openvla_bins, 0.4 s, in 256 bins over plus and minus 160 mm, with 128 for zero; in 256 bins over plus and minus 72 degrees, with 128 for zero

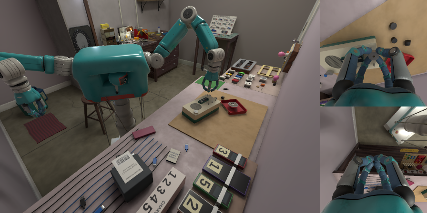R -551 32 677, 3 80 60, 99 -12 11, 5, tips 0 -9 124, 9 0 124, 0 9 123, -9 0 123. L 307 -107 935, 3 80 60, 34 -57 74, 18, tips 0 16 122, 15 0 122, 0 -15 122, -16 0 122. Base. Camera 598, -2 -80 -60

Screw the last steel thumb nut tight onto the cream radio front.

128 128 128 128 128 128 8 128 128 128 128 128 128 128 128 128 128 128 128 124 131 124 127 119 122 7 128 128 128 128 128 128 128 128 128 128 128 128 128 128 128
